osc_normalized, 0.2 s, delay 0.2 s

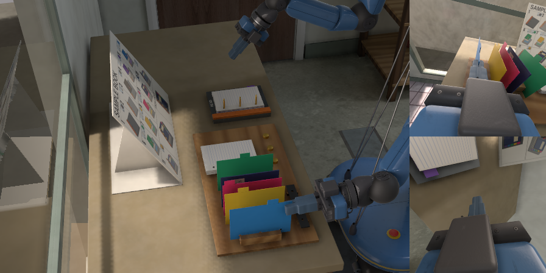R 604 -168 108, 65 5 -76, 76 0 65, 0. L 595 517 105, 99 0 -11, 0 -100 0, 0. Base. Camera 877 1412 1109, -8 -76 -64, -99 14 -5

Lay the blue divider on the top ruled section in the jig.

[0.000, 0.000, 0.000, 0.000, 0.000, 0.000, 1.00, -0.012, -0.003, 0.290, 0.000, 0.000, 0.000, 1.00, 0.000, 0.000, 0.000]
